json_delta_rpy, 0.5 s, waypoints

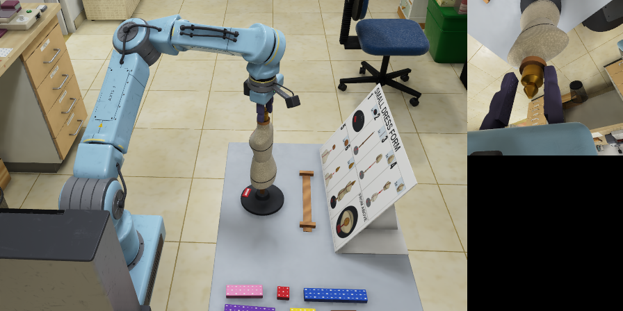R 321 -364 321, 1 1 -100, -89 45 -1, 34. Base. Camera -571 -374 971, 75 7 -66, 7 -100 -3

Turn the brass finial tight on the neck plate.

{"arm": {"position": {"x": -0.6, "y": -14.7, "z": 0.0}, "rotation": {"roll": -0.4, "pitch": -0.1, "yaw": 61.8}, "grip": 0.49}, "base": {"forward": -0.6, "left": 0.0, "turn_left": 0.0}}
